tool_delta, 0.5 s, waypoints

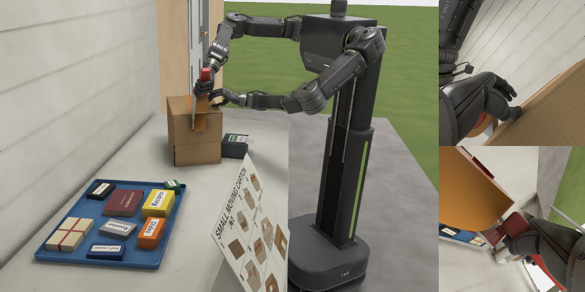R -94 385 1390, -82 29 -50, 55 65 -52, 0, tips 30 54 86, 16 27 65, 5 25 64, -7 22 63, -19 24 63. L -24 490 1611, -84 53 7, 53 85 -4, 19, tips 13 -24 104, 17 -56 105, 3 -56 105, -10 -56 102, -23 -58 92. Base. Camera 746, 1 40 92, 100 -1 0

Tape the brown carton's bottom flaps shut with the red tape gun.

R490505505499501497501t498511492i501510480m500514483r499512476l500509473 L498504503500499500520t494519501i500500500m500500500 B500500500
